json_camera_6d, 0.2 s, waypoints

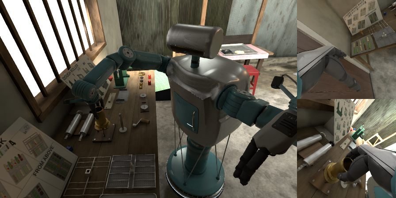R -252 68 801, 5 82 57, -3 -57 82, 47, tips 15 14 124, 21 77 125, 3 77 125. L 247 145 360, 6 83 56, 88 -31 36, 96, tips 15 12 123, 21 -106 124, 4 -106 125. Base. Camera 642, -6 -83 -56
{"right": {"position": [-0.252, 0.068, 0.801], "rotation": [-0.999, 0.054, 0.006, -0.026, -0.566, 0.824], "gripper": 0.047, "thumb": [0.015, 0.014, 0.124], "index": [0.021, 0.077, 0.125], "middle": [0.003, 0.077, 0.125]}, "left": {"position": [0.247, 0.145, 0.360], "rotation": [-0.473, -0.472, 0.744, 0.879, -0.309, 0.363], "gripper": 0.096, "thumb": [0.015, 0.012, 0.123], "index": [0.021, -0.106, 0.124], "middle": [0.004, -0.106, 0.125]}, "base": [0.000, 0.000, 0.000]}

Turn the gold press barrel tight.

{"right": {"position": [-0.253, 0.069, 0.800], "rotation": [-0.775, 0.389, -0.497, -0.629, -0.412, 0.659], "gripper": 0.057, "thumb": [0.015, 0.010, 0.124], "index": [0.021, 0.082, 0.125], "middle": [0.003, 0.083, 0.125]}, "left": {"position": [0.247, 0.145, 0.360], "rotation": [-0.473, -0.472, 0.744, 0.879, -0.309, 0.363], "gripper": 0.096, "thumb": [0.015, 0.012, 0.123], "index": [0.021, -0.106, 0.124], "middle": [0.004, -0.106, 0.125]}, "base": [0.001, 0.001, 0.000]}
